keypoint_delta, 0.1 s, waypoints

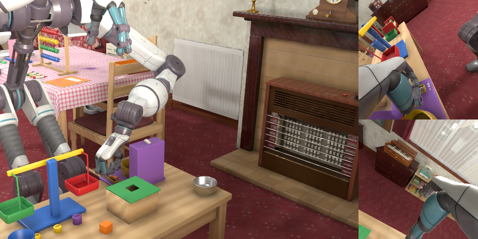R -176 182 1074, 0 100 0, 71 0 -70, 119, tips 21 -14 152, 30 130 154, 6 130 155. L -236 756 1469, 11 99 9, 64 -14 76, 0, tips 24 -47 133, 28 -69 135, 9 -54 93. Camera 784, 1 33 94, 100 -3 0

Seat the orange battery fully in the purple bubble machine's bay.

R499500500501500500501499500 L500509499501499501500499501t500496500i500504500m500500500
